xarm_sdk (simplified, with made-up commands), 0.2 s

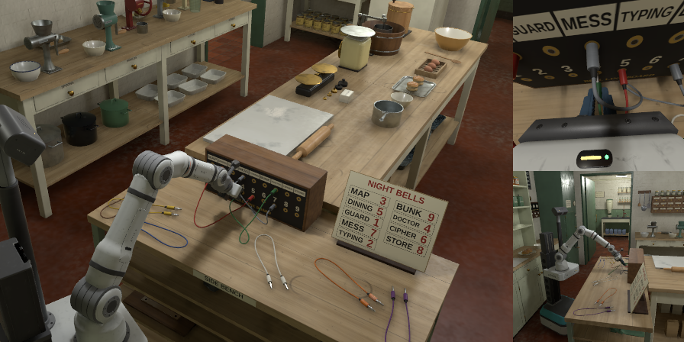R 740 266 79, 60 23 -77, 34 -94 -1, 13. Base. Camera -282 -1109 1297, 53 65 -54, 80 -60 6
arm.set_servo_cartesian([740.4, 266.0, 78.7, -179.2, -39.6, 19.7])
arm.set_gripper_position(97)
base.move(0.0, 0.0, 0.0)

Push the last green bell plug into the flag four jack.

arm.set_servo_cartesian([754.3, 271.5, 77.5, -179.3, -39.6, 19.7])
arm.set_gripper_position(3)
